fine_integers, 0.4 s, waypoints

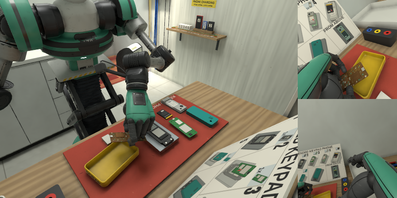R 406 -345 274, 51 66 -55, 86 -39 33, 96, tips 15 -12 123, 21 106 124, 4 106 125, -13 107 122, -28 104 102. L 559 -84 63, -1 -25 -97, -93 36 -8, 21, tips 17 -21 107, 17 -70 108, 6 -44 68, -10 -41 60, -22 -41 55. Base. Camera 871 -253 425, -66 51 -55, 61 79 0
40604,-34487,27427,-20426,-15788,-13398,9600,1495,-1202,12307,2111,10565,12424,395,10633,12532,-1254,10669,12162,-2815,10436,10223,55857,-8405,6276,16754,-24652,3025,2099,1651,-2102,10685,1717,-7025,10826,619,-4378,6803,-976,-4083,6011,-2165,-4063,5475,0,0,0

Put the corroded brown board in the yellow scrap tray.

40572,-34482,27451,-20423,-15789,-13399,9600,1492,-1200,12307,2112,10562,12425,393,10631,12533,-1256,10666,12164,-2815,10434,10224,56082,-12040,6441,21397,-19925,3925,626,1695,-2276,10578,1793,-6547,10620,617,-4379,6827,-981,-4095,5983,-2139,-4063,5476,-27,19,-5
